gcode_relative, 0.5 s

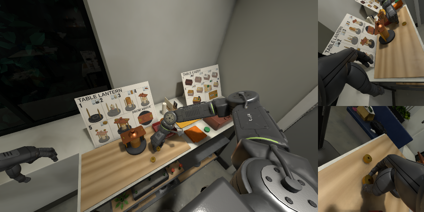R 396 -187 27, 0 0 -100, -17 99 0, 10, tips 12 23 104, 13 56 105, 5 36 58, -8 34 52, -17 33 47. L 440 234 205, -1 -1 -100, -52 86 0, 60, tips 13 -3 105, 20 -76 105, 5 -76 105, -9 -34 55, -18 -33 50. Base. Camera 128 -41 591, 67 -37 -64, -49 -87 0

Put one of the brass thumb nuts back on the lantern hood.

T1 G91 G1 X1.0 Y-0.1 Z97.6 A0.0 B-0.1 C10.7 S0.0
T1 M100 (middle) 0.1 0.1 -3.2
T1 M100 (ring) 0.2 -0.3 -3.8
T1 M100 (little) -0.8 1.1 -3.6
T2 G91 G1 X0.0 Y0.0 Z0.0 A0.0 B0.0 C0.0 S60.6
